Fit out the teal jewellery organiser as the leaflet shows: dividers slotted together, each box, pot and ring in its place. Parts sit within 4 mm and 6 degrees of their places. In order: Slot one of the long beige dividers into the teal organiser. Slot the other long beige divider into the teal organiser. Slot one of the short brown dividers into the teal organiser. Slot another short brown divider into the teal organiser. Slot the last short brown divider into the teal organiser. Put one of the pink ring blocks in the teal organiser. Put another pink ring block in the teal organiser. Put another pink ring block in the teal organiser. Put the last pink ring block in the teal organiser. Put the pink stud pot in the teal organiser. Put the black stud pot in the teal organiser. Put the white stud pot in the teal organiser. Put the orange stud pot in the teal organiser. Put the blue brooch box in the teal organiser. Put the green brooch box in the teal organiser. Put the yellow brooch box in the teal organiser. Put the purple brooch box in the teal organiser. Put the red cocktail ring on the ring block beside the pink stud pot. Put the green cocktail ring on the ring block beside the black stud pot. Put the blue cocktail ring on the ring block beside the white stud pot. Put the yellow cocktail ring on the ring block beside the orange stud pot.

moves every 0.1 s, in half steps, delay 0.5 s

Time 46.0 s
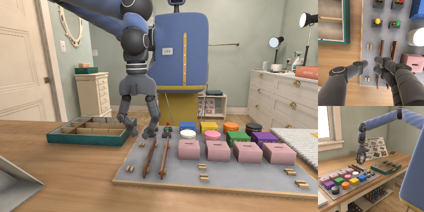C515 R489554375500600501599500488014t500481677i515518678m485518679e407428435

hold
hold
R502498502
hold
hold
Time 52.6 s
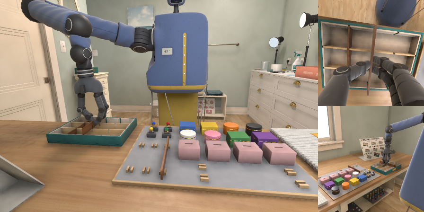C515 R432559423506600503599495490000t500489676i515511678m485510678e352435488

R506500500500504500500
R500502502500498500500
R498504502498496500500
R500508502
R502508502
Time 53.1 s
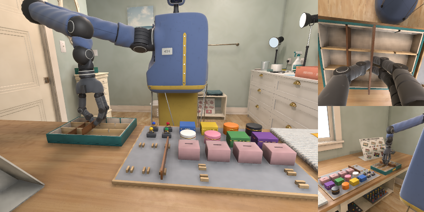C515 R432560423505600500599495486000t500489676i515511678m485510678e351436488

R502508500
R502510500
R502510500
R502508502
R502508502
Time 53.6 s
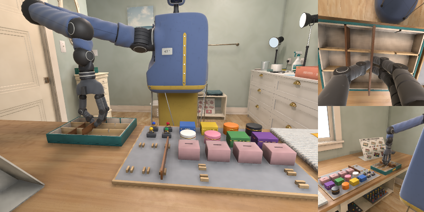C515 R432562423505600499599495487000t500489676i515511678m485510678e351437489

R502508500
R502508500t500519491m500484493
R502504502500500500500t500509496i500492497m500492497
R502502502t500499500i500501500m500501500
Rt500498500i500502500m500502500
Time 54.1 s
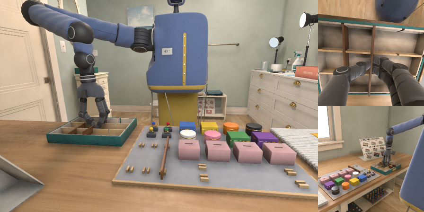C515 R432565423505600499599495487000t500489676i515511678m485510678e351439488

Rt500498500i500503500m500503500
Rt500497500i500504500m500503500
Rt500494500i500505500m500505500
hold
Rt500497500i500502500
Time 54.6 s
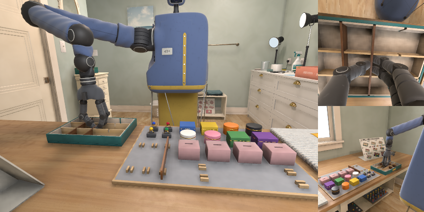C515 R432567423505600499599495487002t500487677i515512678m485512678e351440487

hold
hold
hold
R502478502e500486506
R504456500
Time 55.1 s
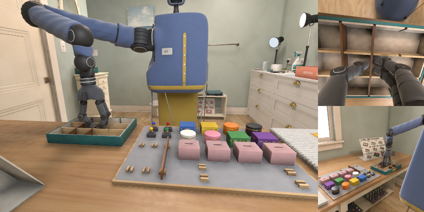C515 R432567423505600499599495487014t500481677i515518678m485517678e351440487

R512434493500500498500
R525428484t500501500i500499500m500499500
R552448465500500494500e526474468
R579480445500500492500
R590496437499500490500
R591502439499500490500e542504433
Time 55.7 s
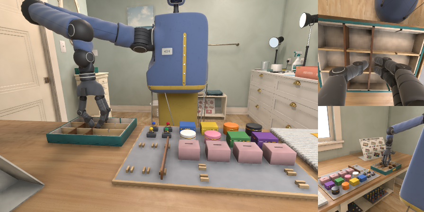C515 R433559423506600499599494487014t500481677i515518678m485518678e351436489

R589500439497500488500e542504439
R589498439497500488500
R588498439497500488500
R591500439497500488500
R591500439497500488500e547516445
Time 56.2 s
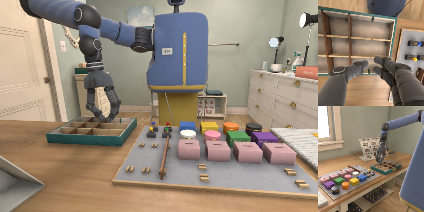C515 R453553408512599499598487487012t500482677i515517678m485517678e362431473

R591500439497500488500e549514447
R589498439495500488500e551518449
R587500439495500488500
R581498443497500488500
R569500452497500490500
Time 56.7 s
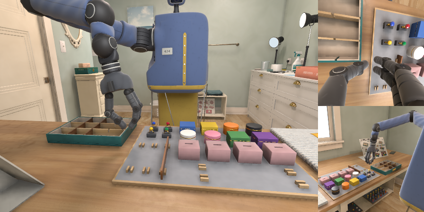C515 R477553390522597498597478487012t500482677i515517678m485517678e376434455

R552500465
R535502478498500496500e519512483
R521502489498500496500e510508491
R510502493
R504502498
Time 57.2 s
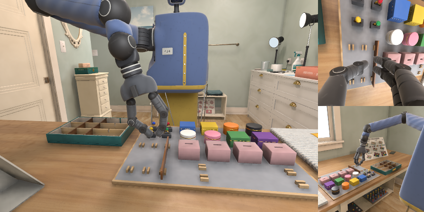C515 R499554374532595497594468488012t500482677i515517678m485517678e390439442

R504500500
hold
hold
hold
hold
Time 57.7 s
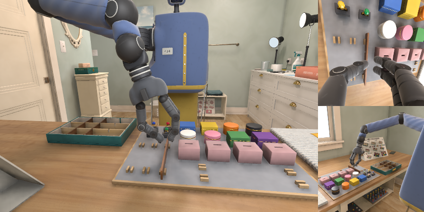C515 R505555370534594496593466489012t500482677i515517678m485517678e394440439

hold
R500512494
R497526488500502498500
R497538490
R498542496
R500536498
R502528500t500505500i500496500m500495500
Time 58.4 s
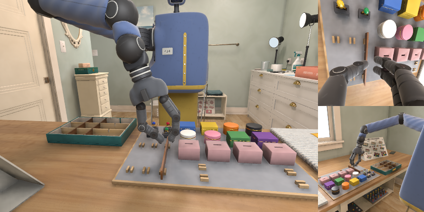C515 R505556369534594496593466489012t500482677i515517678m485517678e394441438

R502516502i500495500e506506496
R502504502t500505500i500495500m500495500e504500498
R504502502i500495500m500494500e502506498
Rt500501500i500499500m500499500e502508498
Rt500507497i500494497m500494497
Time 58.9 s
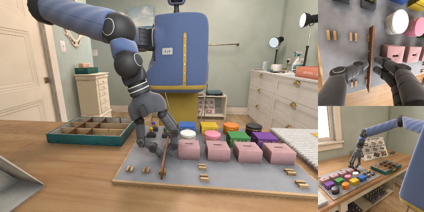C515 R504566367535594496593465488012t500482677i515517678m485517678e394447437

R504500502500500502500t500515493i500488494m500488494
R506494502501500512500t500520490i500484492m500484492
R508486502501500524500i500485493
R512478503504500532500
R510472503504500536500
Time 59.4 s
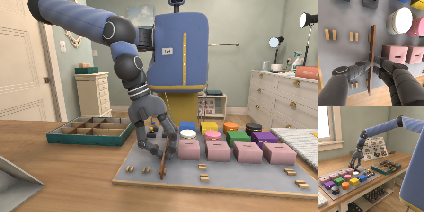C515 R503567367534594496593465488002t500487676i515512679m485512679e395447437

R508470502504500534500
R506464502504500528500
R502448502501500518500e552454491
R496432508e516452507
R472440532e471462524
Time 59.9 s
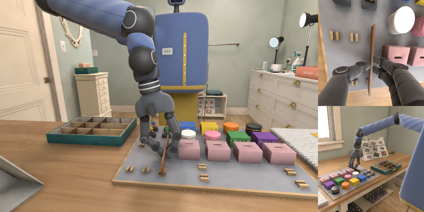C515 R504564368514599498598486487000t500489676i515511677m485510677e411438429

R447460553502502500500e442478534
R432482566e426490540
R428496570
R428502572502500502500
R430502572504500502500
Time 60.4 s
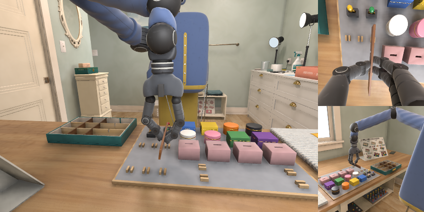C515 R502551370500600499599500487000t500489676i515511677m485510677e418425430

R430502572e427502548
R430500572e425500554
R428500572e425504559
R428502572504502500500e429508560
R430502572
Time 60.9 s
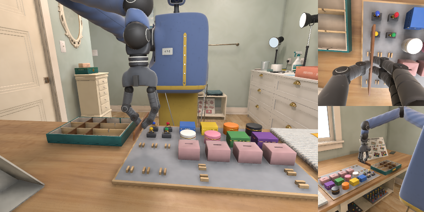C515 R484549388500600500599500486000t500489676i515511677m485510677e400423440

R432502570
R440506562502500502500
R451510549e457512547
R470516532
R485520517
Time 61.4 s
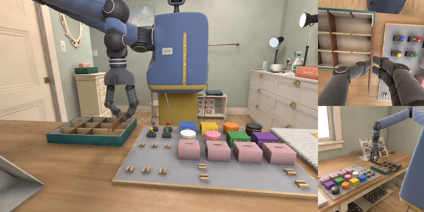C515 R464550408501600502599499485000t500489676i515511677m485510677e380423457

R494516508
R500510504
R502504502
R502500502
hold
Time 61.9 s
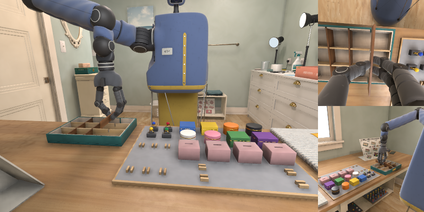C515 R450554421501600502599500485000t500489676i515511677m485510677e365427471

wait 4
R500500500502502496500
R498504498501502488500
R494506498501502480500
R494506498503500482500
R498508500503500490500
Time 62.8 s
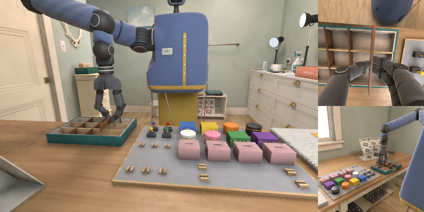C515 R450556421500600503599500485000t500489676i515511677m485510677e365429471

R504506498502500496500
R504502500500496500500
R504500502500492500500
R504500504498490500500
R504500502
